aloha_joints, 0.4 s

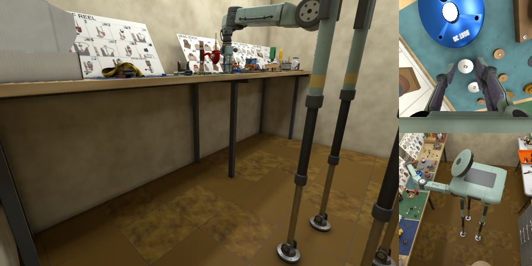R joints -16 98 95 57 81 90 59, 873 -148 809, 0 0 -100, -98 19 0, 43. Torso joints 585. Base. Camera -234 861 802, 78 -54 -30, -57 -82 -2
[-0.271, 1.704, 1.652, 0.997, 1.418, 1.578, 1.038, 0.36, 0.585, 0.000, 0.000, 0.000]

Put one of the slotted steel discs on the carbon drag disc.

[-0.274, 1.698, 1.656, 1.002, 1.422, 1.570, 1.036, 0.36, 0.585, 0.000, 0.000, 0.000]
